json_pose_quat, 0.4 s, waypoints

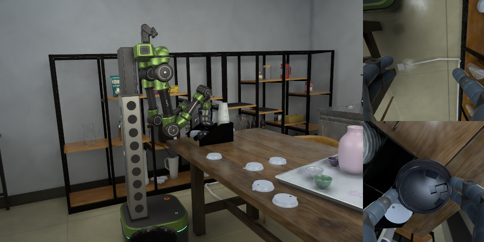R 415 -159 933, 1 -1 -100, -65 -76 0, 76, tips 0 -47 146, 12 46 147, -12 47 147. L 444 389 784, 0 0 -100, 17 98 0, 88, tips 0 53 146, 12 -52 147, -12 -52 147. Base. Camera -363 -1942 1276, 31 94 -17, 95 -32 -5
{"right": {"position": [0.415, -0.159, 0.933], "rotation": [0.001, 0.938, -0.347, 0.004], "gripper": 0.076, "thumb": [0.000, -0.047, 0.146], "index": [0.012, 0.046, 0.147], "middle": [-0.012, 0.047, 0.147]}, "left": {"position": [0.444, 0.389, 0.784], "rotation": [0.000, -0.087, -0.996, -0.002], "gripper": 0.088, "thumb": [0.000, 0.053, 0.146], "index": [0.012, -0.052, 0.147], "middle": [-0.012, -0.052, 0.147]}, "base": [0.000, 0.000, 0.000]}

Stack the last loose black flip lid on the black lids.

{"right": {"position": [0.397, -0.122, 0.899], "rotation": [0.001, 0.939, -0.344, 0.001], "gripper": 0.061, "thumb": [0.000, -0.038, 0.145], "index": [0.012, 0.038, 0.146], "middle": [-0.012, 0.038, 0.147]}, "left": {"position": [0.444, 0.390, 0.784], "gripper": 0.089, "index": [0.012, -0.053, 0.147]}}
